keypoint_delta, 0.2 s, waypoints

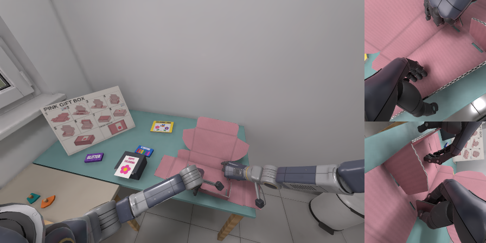R 240 686 377, 12 86 50, -98 1 21, 0, tips 17 38 123, 22 50 125, 4 49 124, -12 49 120, -28 87 110. L 72 695 318, -4 99 -14, -32 -15 -94, 63, tips 16 -7 124, 21 -85 125, 4 -86 125, -12 -87 122, -27 -89 109. Base. Camera 1448, 0 66 75, 100 0 0

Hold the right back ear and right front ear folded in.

R492511490514490510506490513t503531484i497480491m501493496r500498499l500500500 L501509506490490483496503488t500499500i501496500m500499501r500500500l499500500 B500500500
